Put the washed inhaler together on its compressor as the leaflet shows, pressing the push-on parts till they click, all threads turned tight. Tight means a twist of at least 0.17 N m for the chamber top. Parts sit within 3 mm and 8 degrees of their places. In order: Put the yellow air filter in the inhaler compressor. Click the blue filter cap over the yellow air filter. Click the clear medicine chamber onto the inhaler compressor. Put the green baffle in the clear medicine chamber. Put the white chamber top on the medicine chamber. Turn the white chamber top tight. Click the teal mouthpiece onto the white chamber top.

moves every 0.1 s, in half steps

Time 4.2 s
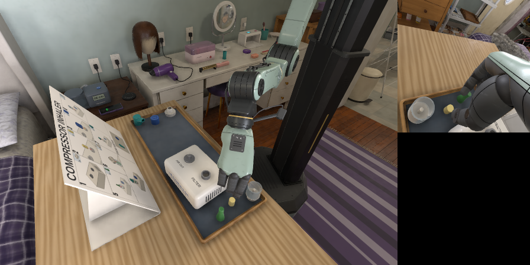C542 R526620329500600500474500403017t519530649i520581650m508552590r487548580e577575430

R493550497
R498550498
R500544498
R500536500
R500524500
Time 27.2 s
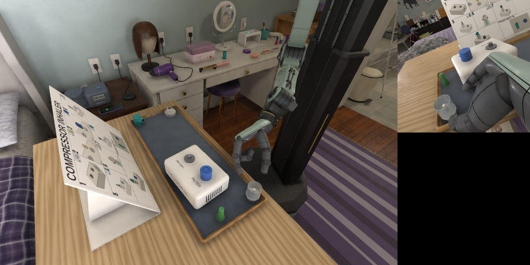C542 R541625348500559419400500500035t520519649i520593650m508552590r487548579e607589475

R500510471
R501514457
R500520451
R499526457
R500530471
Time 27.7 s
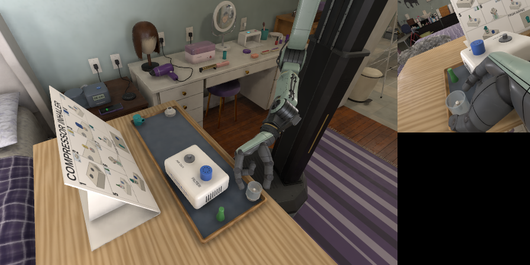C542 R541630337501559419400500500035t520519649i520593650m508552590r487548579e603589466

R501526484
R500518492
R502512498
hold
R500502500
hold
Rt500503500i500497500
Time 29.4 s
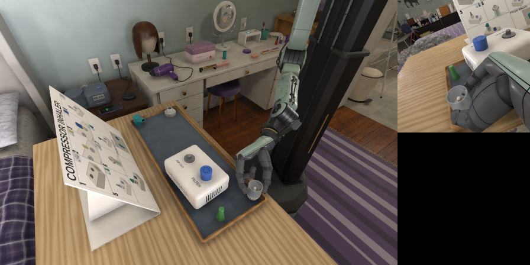C542 R541631335500559419400500500019t520528648i520582650m508552585r487548575e602589463

R493460506m500500496r500500497
R485446514500504500500t504538487i507462485m500500496r500501497
R470436529500508500500t504536488i505465486m500500496r500501497
R454432541500512500500t504533489i504467488m500500496r500501497
R438442554500514500500t504531491i505470490r500501497
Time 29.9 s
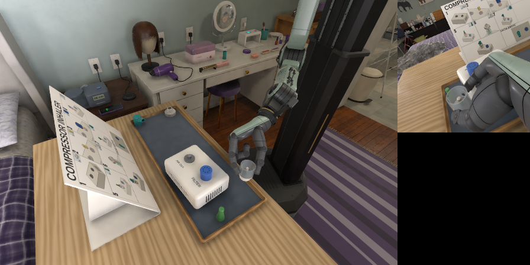C542 R534616341496559419400501505019t519528648i520581650m508552579r487549571e603589467

R426458565500514502500t504529491i505471490m500501498
R419478571500516502500t504528492i505472491m500501498r500501498
R419490571500516500500t504527492m500502498r500502499
R426500565500514500500i504472491r500502499
R433502560500512502500
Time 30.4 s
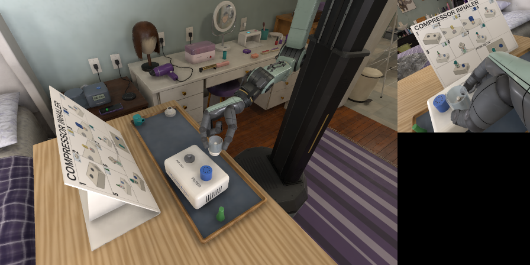C542 R511610362485559421402500519021t520528648i521582650m508554576r487552568e604589470

R442504552500512502500t504529492
R450504544500510500500t504530491i504470490
R459502536500508500500
R466502530
R474502522
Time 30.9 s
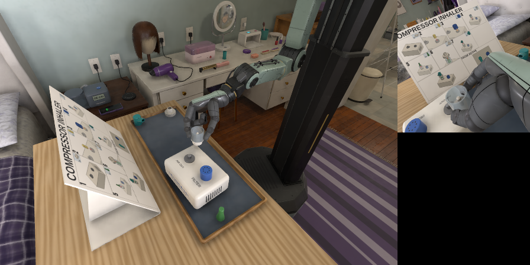C542 R499610372480559422403500525021t520528648i522582650m508554576r487552568e603589471

R483502514
R492502508
hold
hold
hold
R497502486
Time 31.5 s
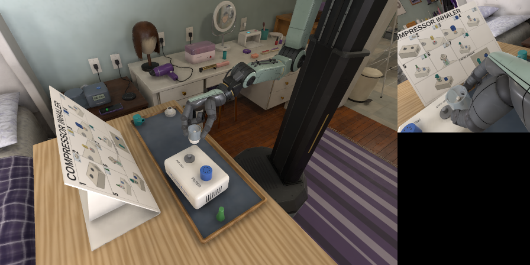C542 R498610374480559422403500525021t520528648i522582650m508554576r487552568e603589470

R492502473500500498500
R487502460499500496500
R485502452501500496500
R488502454t505529491i503471490
R490504463500500498500
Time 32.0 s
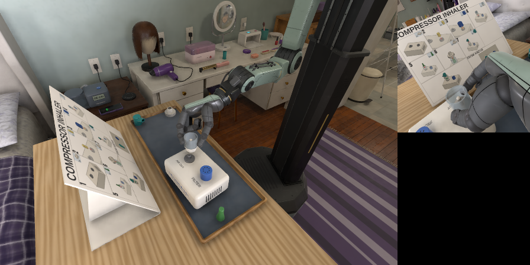C542 R495610363481560422403503525021t520528648i521582650m508554576r487552568e596588463

R493506477
R497506486t504531491i505470490
Rt502531491
hold
R500502500
hold
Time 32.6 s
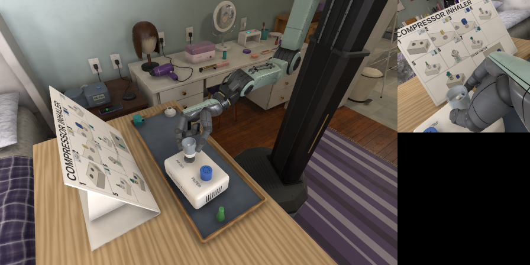C542 R494611359482559422403503525021t522528648i520582650m508554576r487552568e594588461

hold
R498502500
R498504500
R498508500
R500510500t501530491
R500512500
R500512500
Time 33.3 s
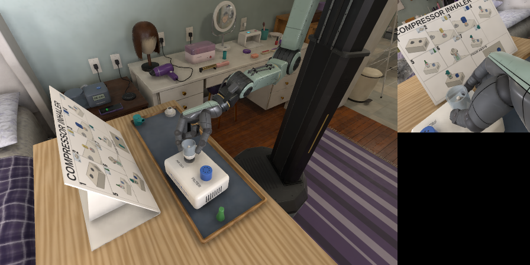C542 R493612359482559422403503525021t521528648i520582650m508554576r487552568e594588461

R500512500
R500514500
R502514500
R502514500
R502514500
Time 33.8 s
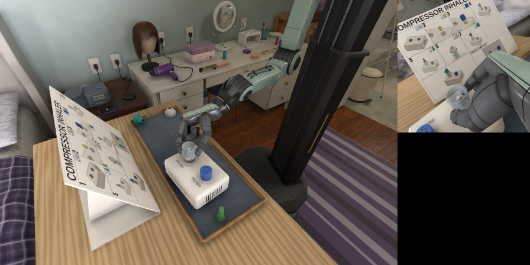C542 R493615359481559422403503525021t521528648i520582650m508554576r487552568e594588461

R500516500
R500520500
R500524500
R500528500
R502530500t500531490i505469489
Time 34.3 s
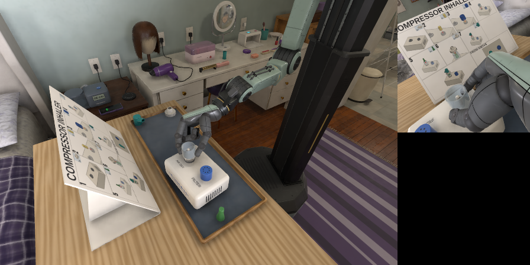C542 R493616359481558421403502525021t523528648i521582650m508554576r487552568e594588461

R502534500t499532490i505468489
R502536498t500533490i505466488
R502540498t500535489i504465487
R500542498
R497502495502500498500
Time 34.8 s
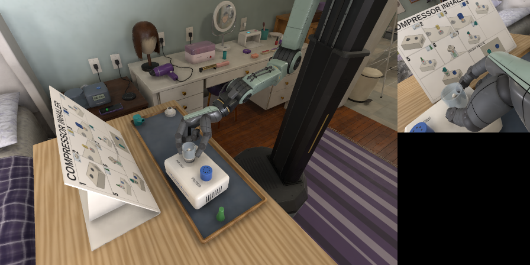C542 R493617361480558421403503526021t529527649i533580650m508554576r487552568e594588461

R498498490
hold
hold
hold
hold
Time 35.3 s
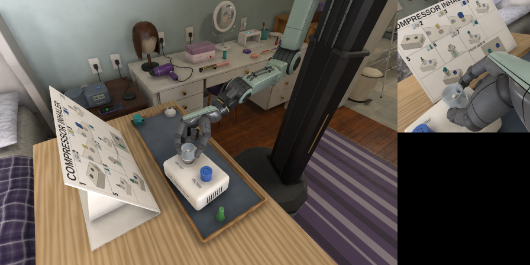C542 R493617359481558421404504526021t527528649i533581651m508554576r487552568e594588461

R502502500502498502500t498522494i494474491
R504502499t499504499i498496499
R504502499502498502500t500499500i501500500
Ri502500500
R502504500t500499500i502499500
